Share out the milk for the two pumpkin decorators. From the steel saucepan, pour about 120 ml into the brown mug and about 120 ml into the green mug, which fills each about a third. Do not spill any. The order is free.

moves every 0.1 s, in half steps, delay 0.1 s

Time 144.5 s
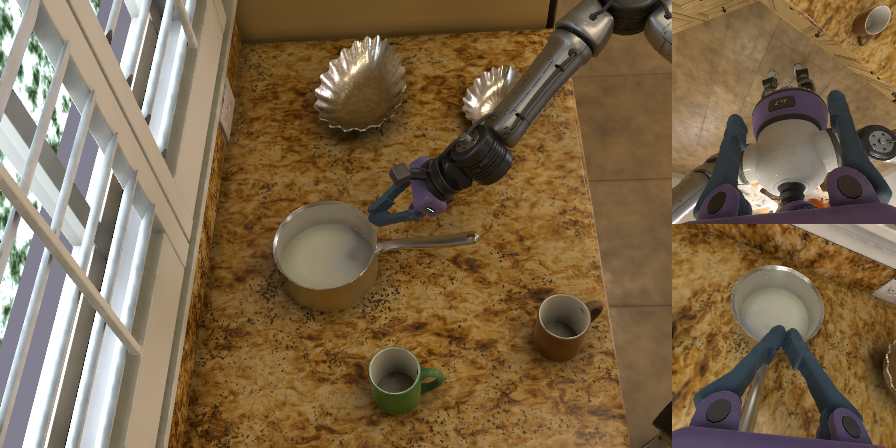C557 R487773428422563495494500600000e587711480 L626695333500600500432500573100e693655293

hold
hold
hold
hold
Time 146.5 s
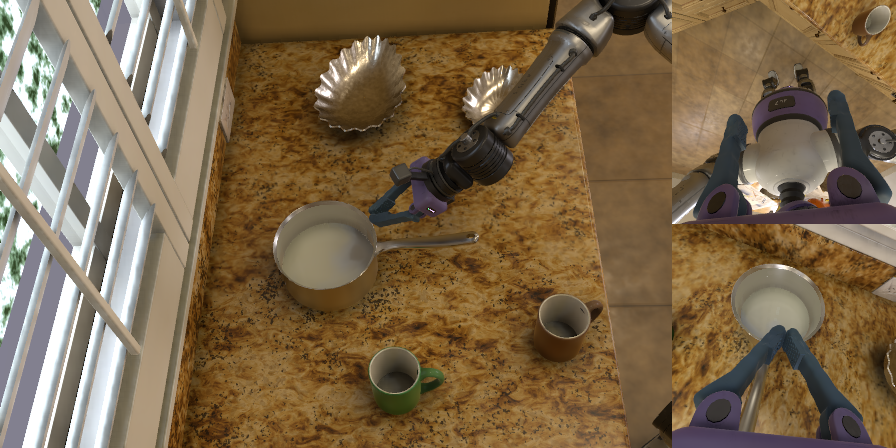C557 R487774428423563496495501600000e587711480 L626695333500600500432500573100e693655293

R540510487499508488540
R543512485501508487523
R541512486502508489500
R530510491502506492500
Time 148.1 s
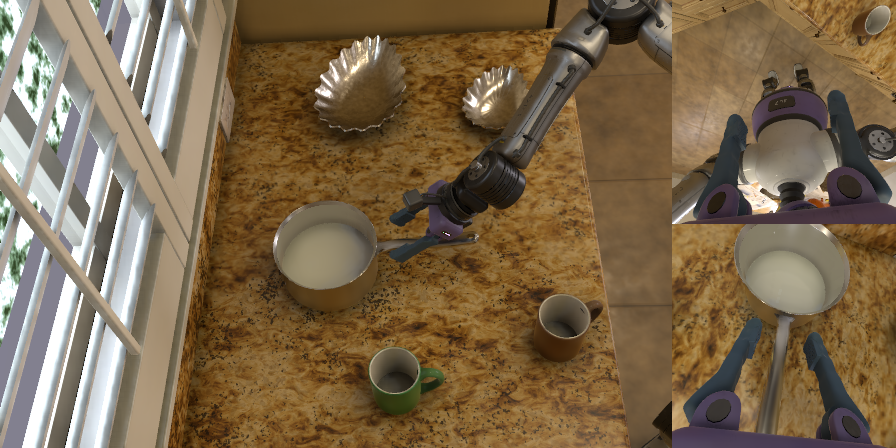C557 R495786424431572501502500600055e584714478 L626695333500600500432500573100e693655293

R492538503500500500485
R498530501
R499518498
R499508498
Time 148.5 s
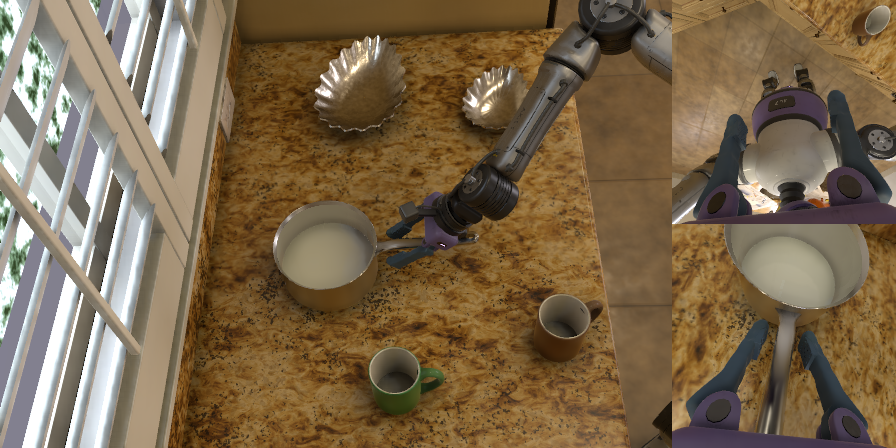C557 R494794424431572501502500600040e581718477 L626695333500600500432500573100e693655293

R500502500
hold
R501500502500500500460
hold
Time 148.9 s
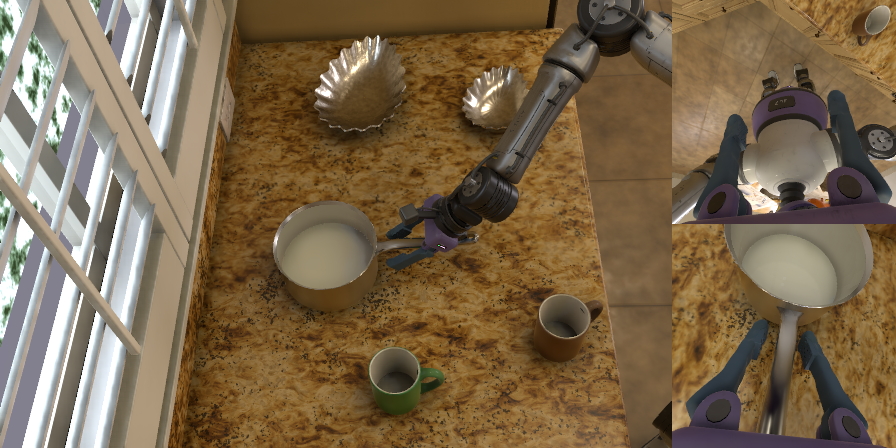C557 R494795424431572501502500600040e581719476 L626695333500600500432500573100e693655293

R500500500
hold
hold
hold
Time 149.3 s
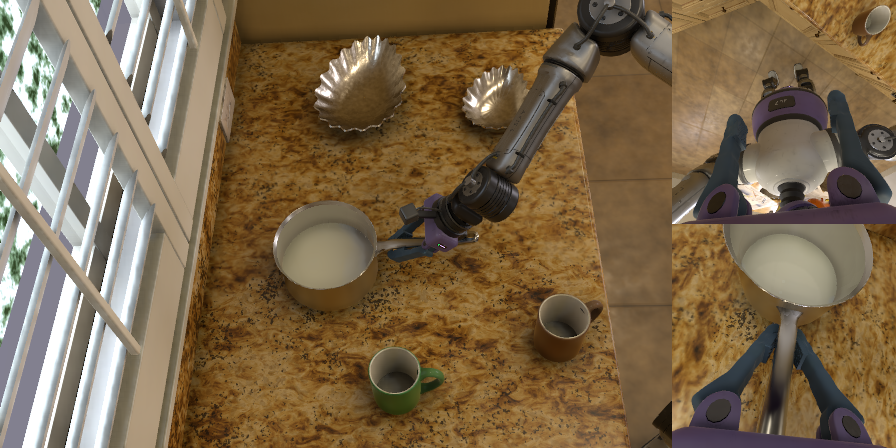C557 R494795424431572501502500600010e581719477 L626695333500600500432500573100e693655293

hold
hold
R500496500501500502500
R499490498499500503500
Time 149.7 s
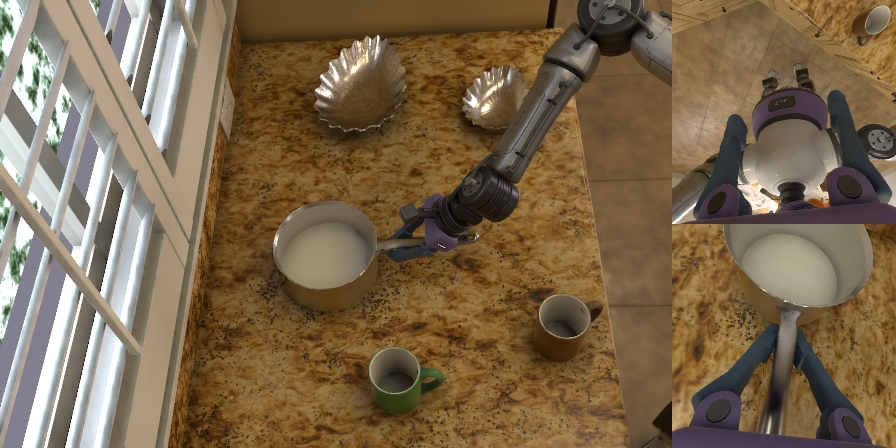C557 R494795424431572501502500600010e581719477 L626695333500600500432500573100e693655293

R499482498501500504500
R500472500
R502468499501500504500
R500464500
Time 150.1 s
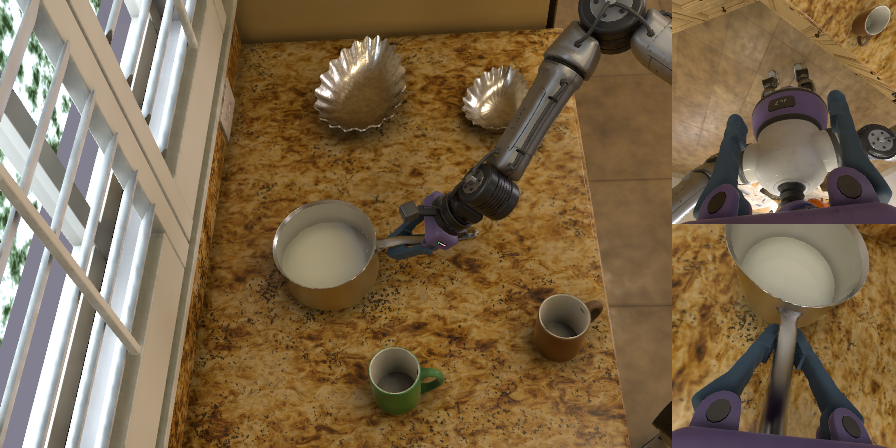C557 R494792424431572501501499600010e581718477 L625695333500600500432500573100e693655293

R497462499499500513500
R500458500
R500464500
R500476500
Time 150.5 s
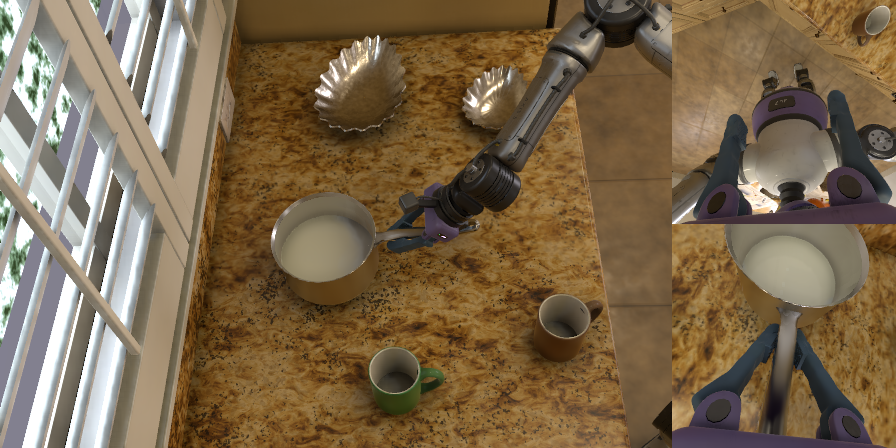C557 R494786424430572501501500600010e583715478 L625695333500600500432500573100e693655293

hold
hold
R500490500500500510500
R500490500501500512500
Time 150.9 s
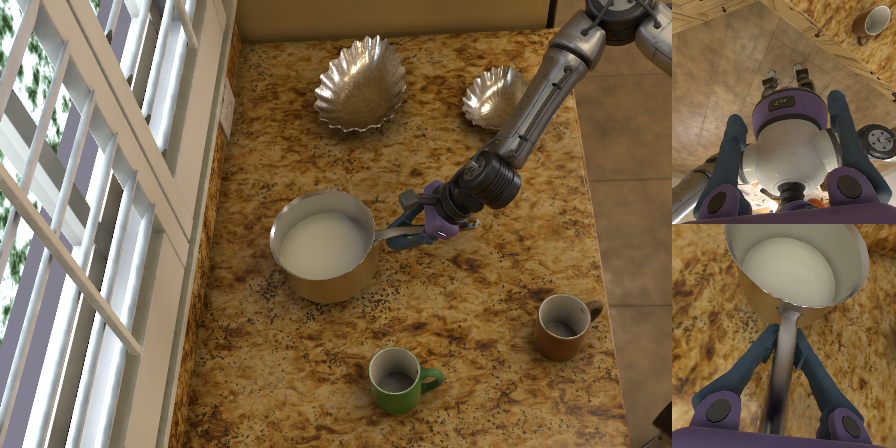C557 R494785424430572501501500600010e583715478 L625695333500600500432500573100e693655293

R500490500502500513500
R502490499501500512500
hold
R501490502
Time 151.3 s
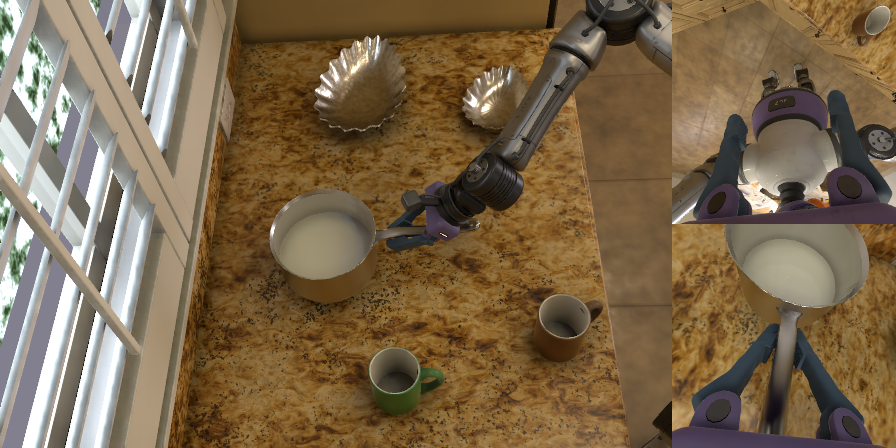C557 R494785424429570501501500600010e583715478 L625695333500600500432500573100e693655293

R501490502500500510500
hold
R506488501500498510500
R513484505501496509500
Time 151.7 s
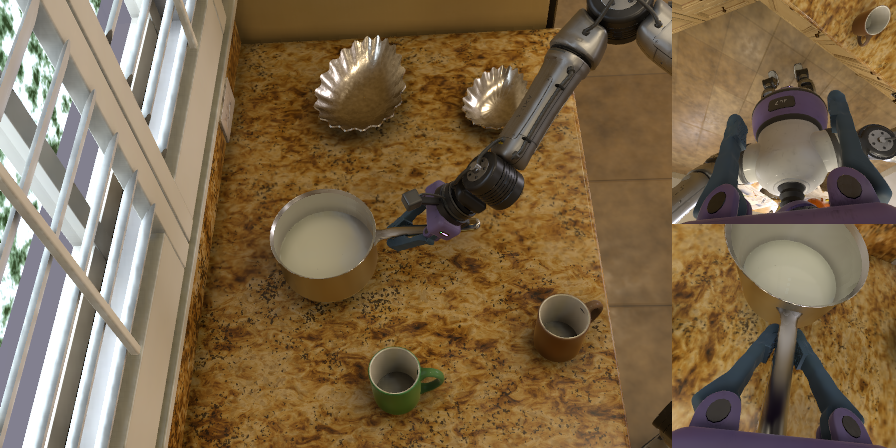C557 R494785424428570500501500600010e584714478 L625695333500600500432500573100e693655293

R523480509502492506500
R535476512501486504500e531466513
R543472517502480506500e542454515
R552468523502476503500e552438513
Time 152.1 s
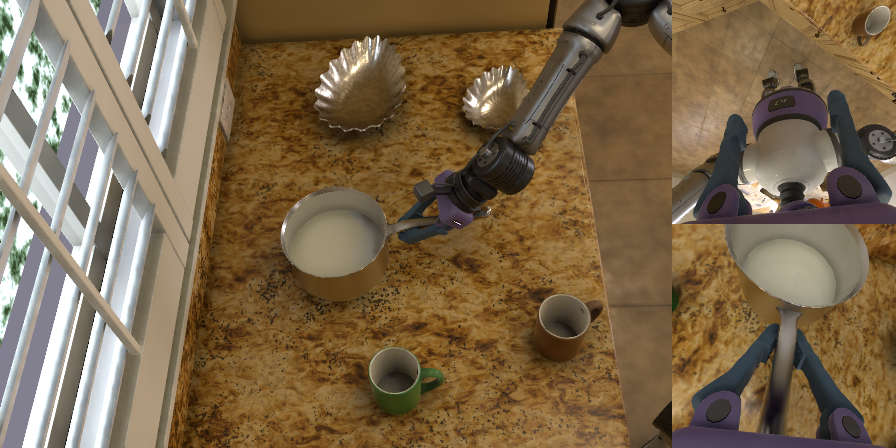C557 R500782426430571493491500600010e588708480 L625695333500600500432500573100e693655293

R559468525503472501500e556426503
R561468526504470499500e554418490
R559468525504470499500e543408468
R546470522503478501500e526416453
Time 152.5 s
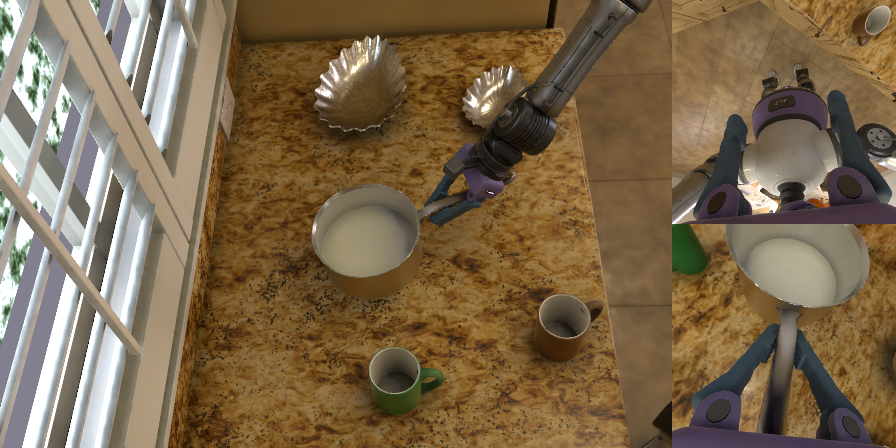C557 R513777431437575479467499594010e599689479 L625695333500600500432500573100e693655293

R531474520502486503500
R521476517501488504500e491432416
R522478514498486504500e481434402
R527464518502478506500e489436396
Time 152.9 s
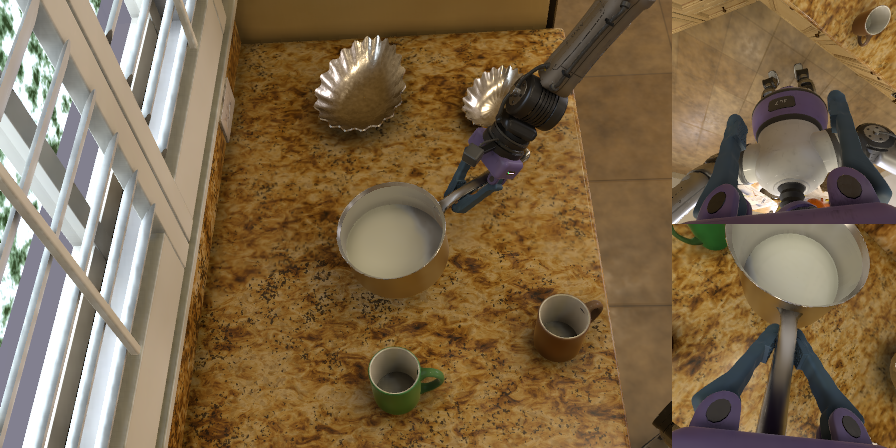C557 R522776434446579470452501588010e597665455 L625695334500600500432500573100e693655293

R532450522505474507500e523464455
R548458520503470501500e547484516
R549464522503470501500e570504571
R544466518502470503500e583516596
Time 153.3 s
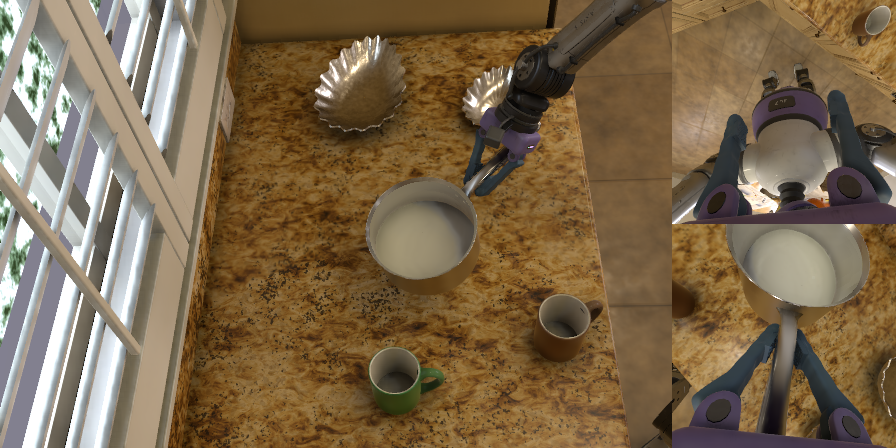C557 R530769438456582464435499576010e599659446 L626695333500600500432500573100e693655293

R542464515501470504500e586528604
R542462512501470504500e582538601
R542464512501470504500e575546592
R542466508501470504500e569552583
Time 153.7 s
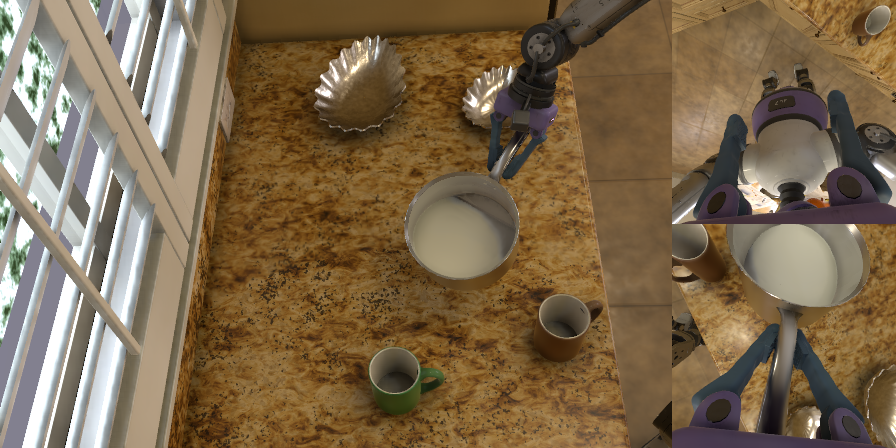C557 R540763441470587460417498556010e614660460 L626695333500600500432500573100e693655293

R539468504499470503500e561556575
R539468500499470503500e550556565
R538468498501470504500e544554557
R538468496501470504500e538552549
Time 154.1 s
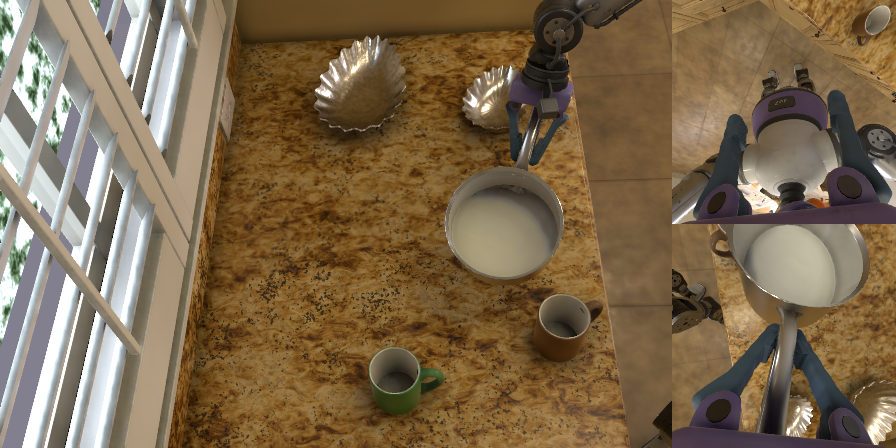C557 R549757442484590460406498534010e627667472 L625695333500600500432500573100e693655293

R537470494499470503500e531550542
R534472493498474504500e523544533
R529474492498478504500e518538526
R523478494498484504500e511532519
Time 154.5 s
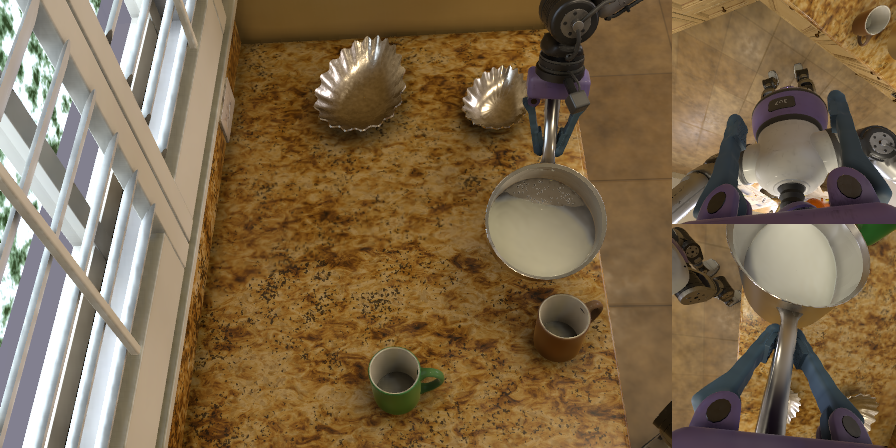C557 R557753441493593463401497511010e634674479 L625695333500600500432500573100e693655293

R515484494495488503500e505528514
R509488496492494503500e500526514
R505490497e497528517
R503492498494500502500e495522511
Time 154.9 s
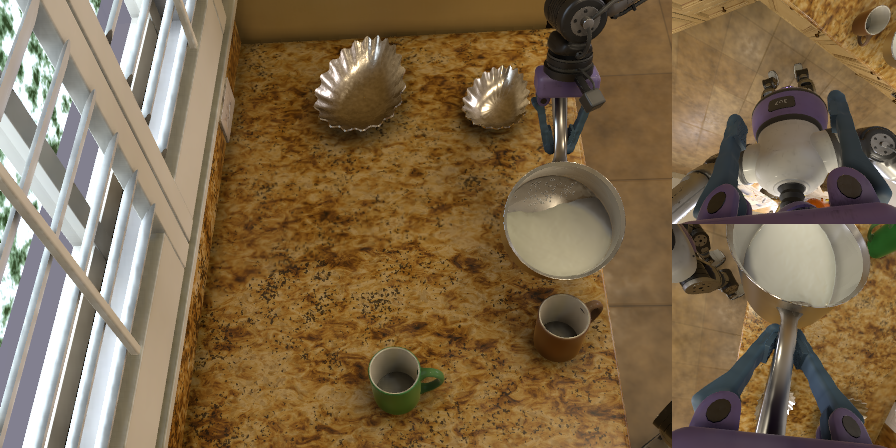C557 R560751440496593464400497503010e636677482 L626695333500600500432500573100e693655293

Re492516506
hold
R502490499491500501500
hold
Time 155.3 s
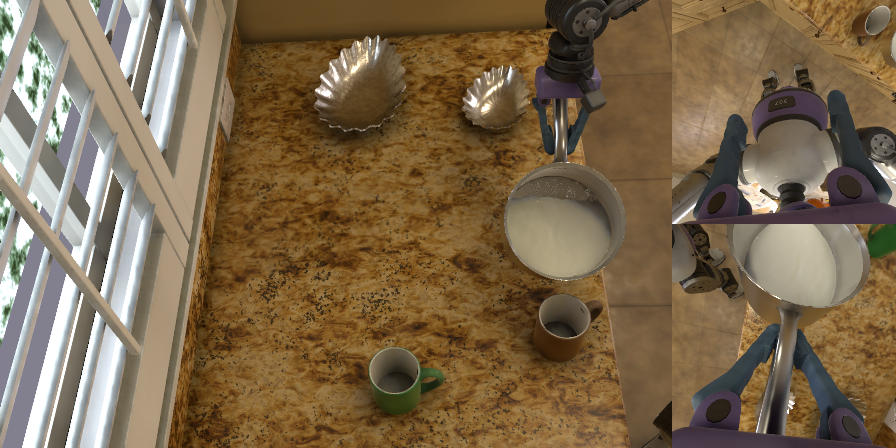C557 R560751440496594465400496503010e637678483 L625695333500600500432500573100e693655293

hold
hold
hold
hold
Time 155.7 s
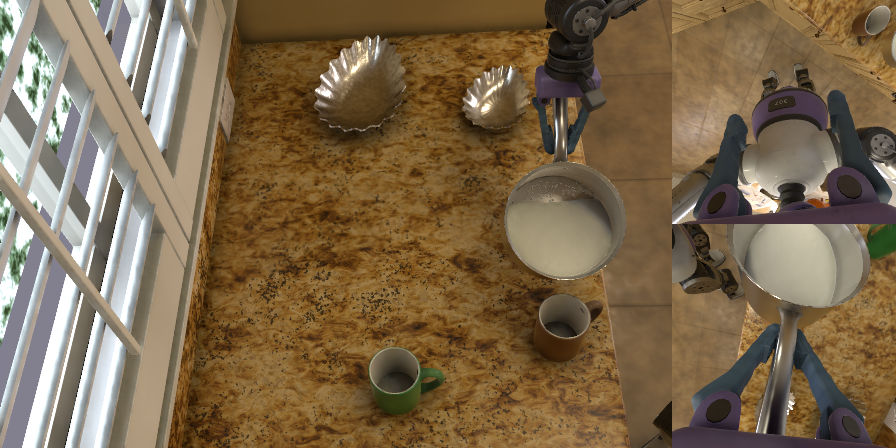C557 R560751440496593465400497503010e637678483 L625695333500600500432500573100e693655293

hold
hold
hold
hold
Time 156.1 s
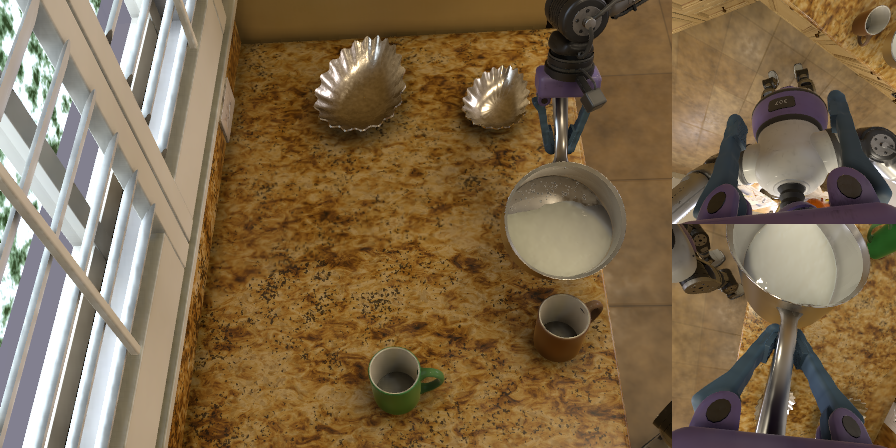C557 R560751440496593465400497503010e637678483 L626695333500600500432500573100e693655293

hold
hold
hold
hold
